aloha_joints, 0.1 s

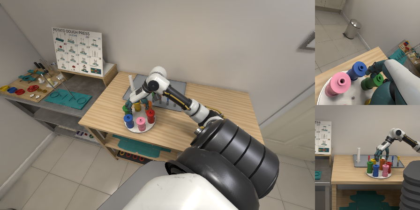R joints 7 44 124 69 -87 -24, 405 -266 133, 0 0 -100, 57 82 0, 72, tips 15 5 125, 24 92 126, 6 93 125, -10 40 66, -21 39 60. Torso joints 400. Base. Head -44 50. Camera 51 -59 648, 45 -45 -77, -70 -72 1
[0.126, 0.764, 2.172, 1.208, -1.510, -0.425, 0.75, 0.015, 0.005, 0.125, 0.024, 0.092, 0.126, 0.006, 0.093, 0.125, -0.010, 0.040, 0.066, -0.021, 0.039, 0.060, 0.400, 0.000, 0.000, 0.000, -0.771, 0.868]

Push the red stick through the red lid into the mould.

[0.224, 0.717, 2.058, 1.204, -1.580, -0.504, 0.53, 0.015, 0.018, 0.125, 0.024, 0.081, 0.126, 0.006, 0.081, 0.125, -0.010, 0.040, 0.066, -0.021, 0.039, 0.060, 0.400, 0.000, 0.000, 0.000, -0.770, 0.867]
